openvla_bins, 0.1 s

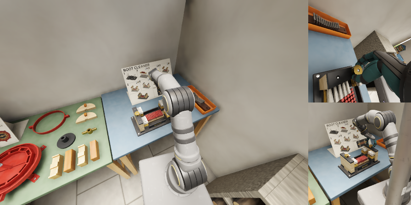R 101 -5 711, -1 67 74, 88 35 -31, 23, tips 10 22 104, 20 57 105, 6 58 105. Base. Camera 658, 0 -68 -74

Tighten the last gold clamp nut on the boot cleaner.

128 128 128 128 128 128 28 128 128 128 128 128 128 128 128 128 128 128 128
